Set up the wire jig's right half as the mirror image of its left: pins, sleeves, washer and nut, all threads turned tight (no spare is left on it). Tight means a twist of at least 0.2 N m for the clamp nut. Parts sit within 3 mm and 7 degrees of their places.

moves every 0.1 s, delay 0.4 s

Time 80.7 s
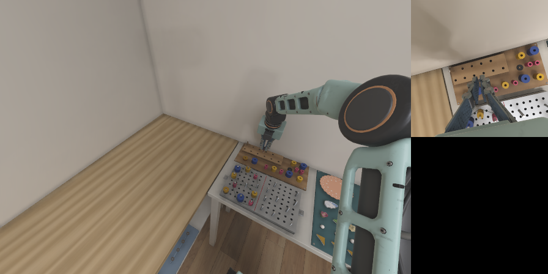C541 R573639380513596524586500450006e562527288

R517507453
R515508457
R512509465
R509510475
R506510484
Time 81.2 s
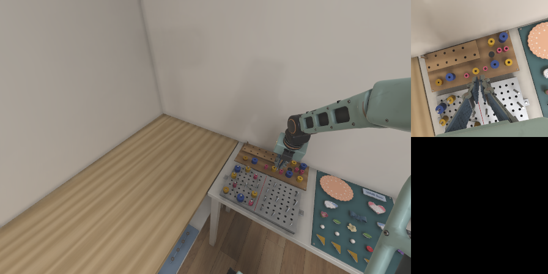C541 R583641354513596524586500450006e564516272

R503508492
R501506498
R500504500
hold
hold
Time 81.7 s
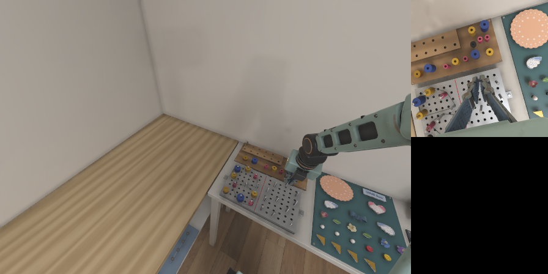C541 R587646341513596523586500450006e565514267

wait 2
R500501500
R500502500
R500504500
R500505500
R500506500
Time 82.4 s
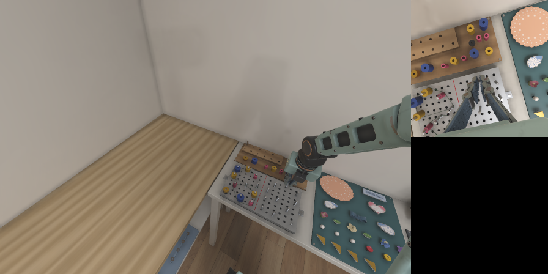C541 R587647341513596523586500449006e565514268

R500506500
R500506500
R500505500
R500503500
hold
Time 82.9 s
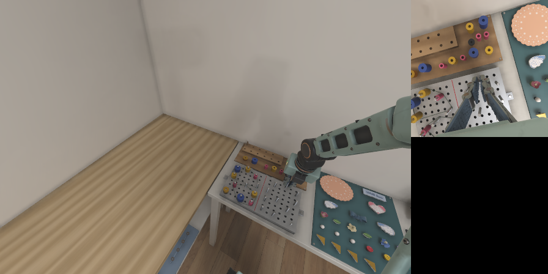C541 R587650341513596523586500450006e566515270

hold
R500500500500500500513
hold
hold
hold
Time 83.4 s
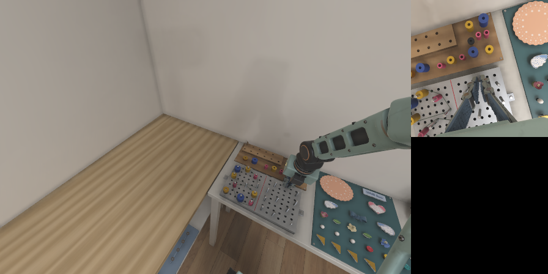C541 R587651341513596523586500450006e566516271

hold
hold
R500490500500501500500
R501480501500504501520e500494487
R503480505498509502500e503497493
R506488510497514504500e504503504
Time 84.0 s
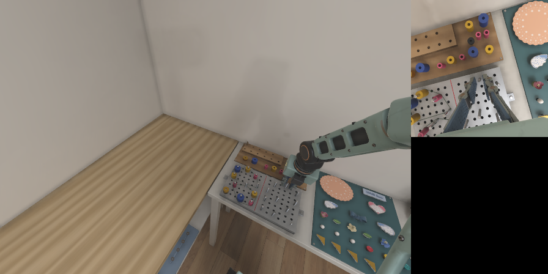C541 R587651341513597523586500449020e566516270

R507495514496516505500
R509498514496516505500
R510501515497517505500
R509503515497517505500
R509504515497516504500
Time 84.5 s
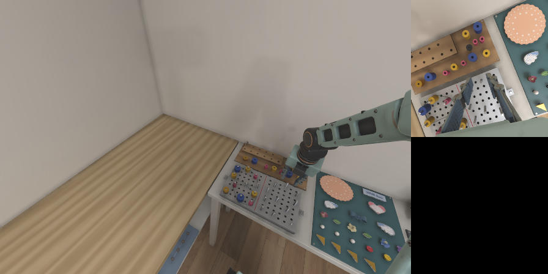C541 R590643346512598515573502432040e567516270

R509505515497516504500
R509506515497517505500
R509507514497516505500
R508507512497514504500
R506506510497512503500
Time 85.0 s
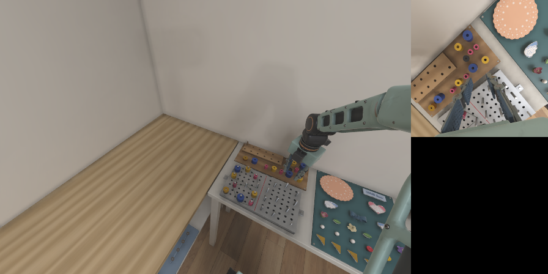C541 R595645354506600506548502412040e571524280

R504506507498509502500
R503505504499506501500
R502504502500504501500
R500503501
R500502500
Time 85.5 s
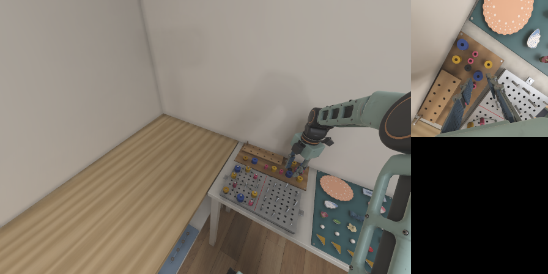C541 R598649359501600500526500404040e574532288

R500501500
hold
hold
R500507500
R500513500
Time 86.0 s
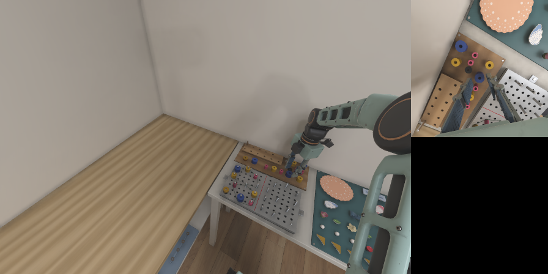C541 R598650360500600500524500403040e575534289

R500513500
R500507500
R500503500
hold
hold
R500500500500500500483
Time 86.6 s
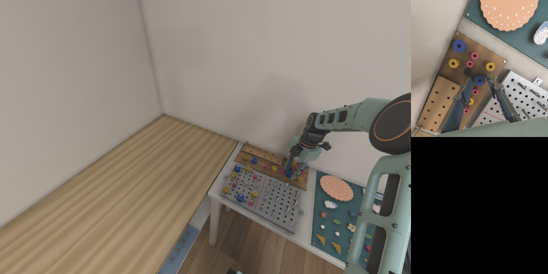C541 R598654360500600500524500403040e576536290

hold
hold
hold
hold
hold
R500500500500500500495
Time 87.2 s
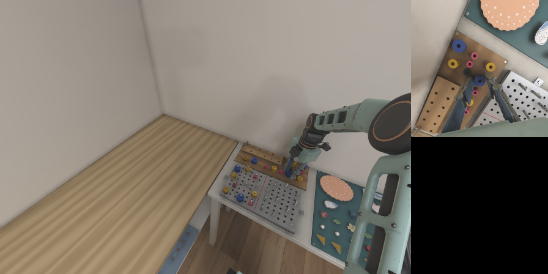C541 R598655360500600500524500403027e576536290

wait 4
R499488499500498500500
R496476496500496500500
R489472485500491500500
R481476473500486500500
R476480467500484500500
R474485464499483500500
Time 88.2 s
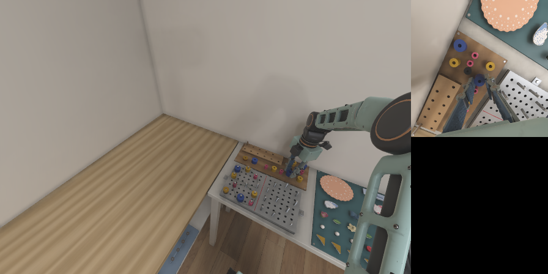C541 R598650359500600500527500404027e575533288

R473490463499483500500
R474493463499483500500
R473495463499483501500
R473497464499484501500
R473498463499484500500
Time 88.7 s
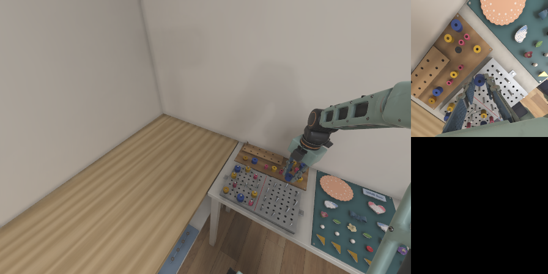C541 R584640340501600501556500417027e568518273

R473500464499484500500
R476503467499485500500
R480505472499487501500
R486507481499491501500
R492508488500494500500
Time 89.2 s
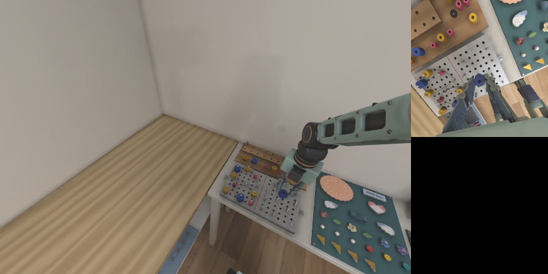C541 R569639320501600501579500439027e559509258

R496507495500496500500
R498505498
hold
R500502500
hold
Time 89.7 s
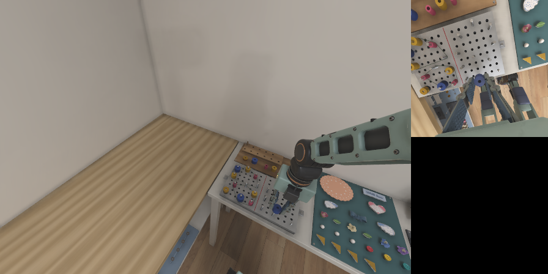C541 R564642312500600500586500450027e556507254

hold
hold
hold
hold
R500501500
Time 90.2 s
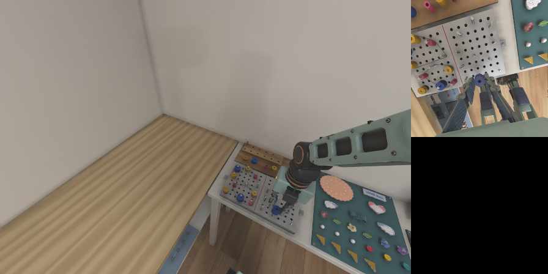C541 R564643312500600500586500450027e556507254

R500503500
R500505500
R500506500
R500506500
R500506500
R500505500
R500505500
R500506500
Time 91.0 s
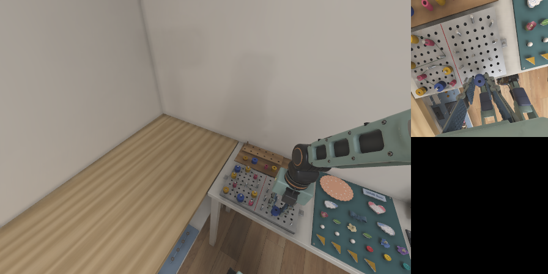C541 R564646312500600500586500450027e558508256

R500506500
R500505500e506503503
R500505500
R500506500
R500506500
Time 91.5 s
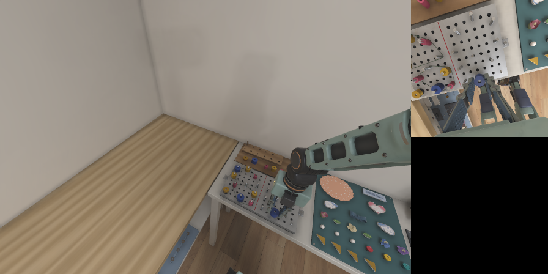C541 R564649312500600500586500450027e559509259

R500505500
R500504500
hold
hold
R500500500500500500513
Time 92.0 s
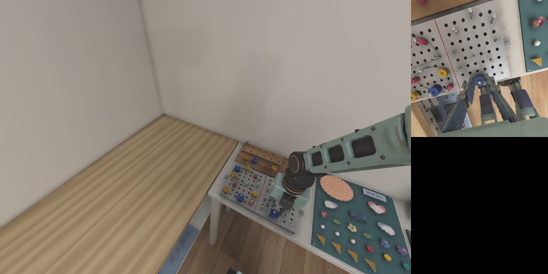C541 R564652312500600500586500450027e561510261

hold
hold
hold
hold
hold
